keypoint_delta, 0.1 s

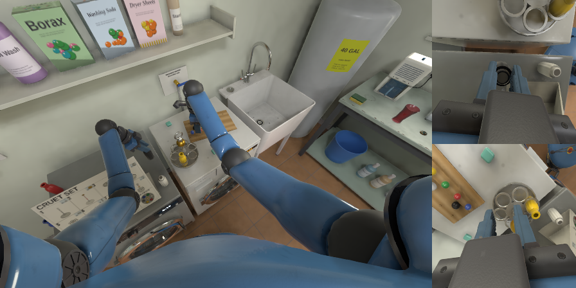R -86 617 517, 1 100 0, -6 0 -100, 30. L -368 714 465, 35 92 18, 46 0 -89, 24. Base. Camera 904, 0 83 56, 100 0 0

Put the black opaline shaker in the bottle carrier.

R500500500 L555487509490501518513501476 B500500500
